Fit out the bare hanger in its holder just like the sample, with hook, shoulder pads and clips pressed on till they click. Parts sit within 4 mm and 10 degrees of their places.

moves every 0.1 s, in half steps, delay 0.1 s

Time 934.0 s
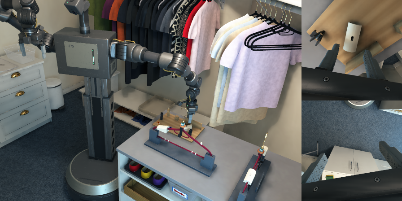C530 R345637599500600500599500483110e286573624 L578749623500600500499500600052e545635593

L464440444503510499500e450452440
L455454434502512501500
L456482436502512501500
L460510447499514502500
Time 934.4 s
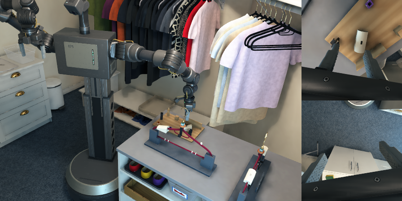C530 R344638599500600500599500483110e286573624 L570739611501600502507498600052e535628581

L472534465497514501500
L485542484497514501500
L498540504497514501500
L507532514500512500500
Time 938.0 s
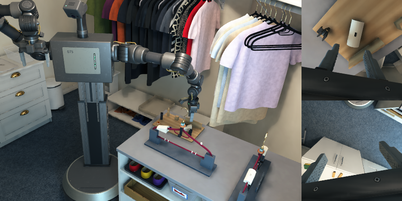C530 R360637568500600500600500504110e298573581 L581749621500600500499500600052e551635590

L474540508
L474530508
L484516506
hold
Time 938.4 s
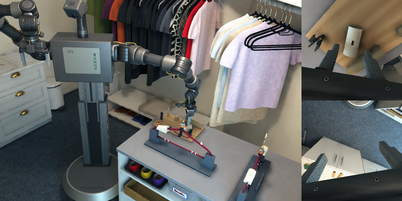C530 R360637568500600500600500504110e298573581 L576755623500600500499500600052e551640590

hold
L500500500
hold
R500496500 L498494499e503488503
R498482499e500482500 L498482499e502478505
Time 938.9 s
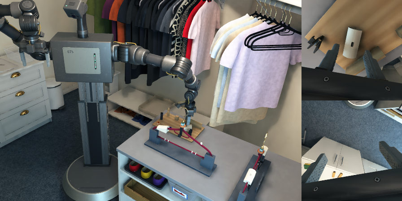C530 R360637568500600500600500504110e298573581 L576755623500600500499500600052e551639590

R500464500e499466502 L500464500e503464503
R499452502e501456503 L502452501e500456500
R499448502e501450503 L500448500e500450500
R499456502e500456500 L499456502e502456501
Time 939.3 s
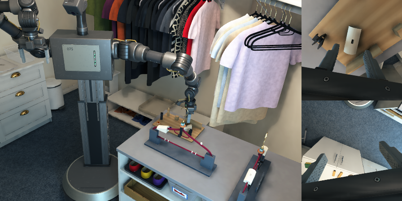C530 R360630568500600500600500504110e298565582 L577748623500600500499500600052e551631590

R500470500e499466497 L499470502e501468503
hold
L500498500
hold
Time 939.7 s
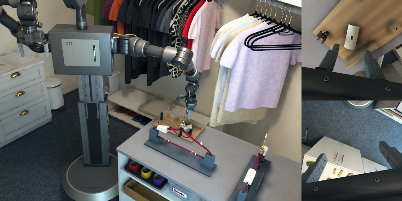C530 R360625568500600500600500504110e298561581 L576743623500600500499500600052e551627591

hold
hold
L500510500
L500524500
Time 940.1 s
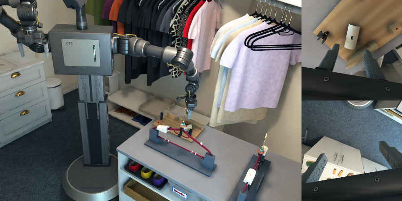C530 R360625568500600500600500504110e298561581 L576743623500600500499500600052e551627591

L499542502e502538505
L499552502e499558502
L499548502e495556498
L500534500e495544498
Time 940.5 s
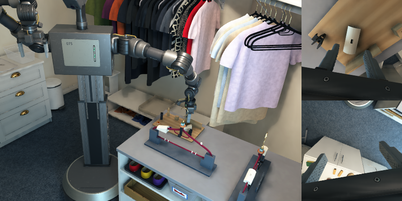C530 R360625568500600500600500504110e298561581 L576753623500600500499500600052e551637591

L500518500e496524498
Le498510499
hold
hold
